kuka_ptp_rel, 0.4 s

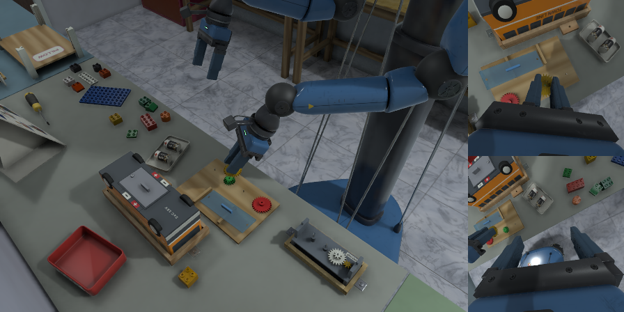R joints 31 -16 126 15 -88 161, 385 -332 1020, 43 4 -90, -15 -98 -12, 94. L joints -41 5 79 -10 -52 -161, 476 -86 893, 49 -24 -84, -43 -90 0, 21. Torso joints 845. Base. Camera 803 420 1568, -38 -57 -73, -81 59 -4

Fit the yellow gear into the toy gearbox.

R: PTP_REL {A1 -0.06, A2 -0.11, A3 0.14, A4 -0.03, A5 0.02, A6 0.05}
L: PTP_REL {A1 7.71, A2 -10.66, A3 16.32, A4 -0.53, A5 -5.58, A6 0.92}
L: GRIP(0.1)
